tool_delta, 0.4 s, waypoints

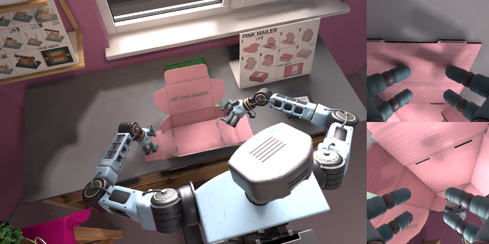R 182 1087 528, -68 73 -7, -12 -21 -97, 39, tips 19 -27 112, 19 28 113, -19 29 113, -19 -28 113. L -159 1168 428, 35 93 8, -22 0 97, 40, tips 19 28 112, 19 -28 112, -19 -28 113, -19 29 113. Base. Camera 1956, -1 91 42, 100 1 0

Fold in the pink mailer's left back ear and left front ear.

R496418464503448556485t500505497i500493496m500494495r500506495 L501499505500499500502t500500500i500499501m500500500r500500500 B500500500
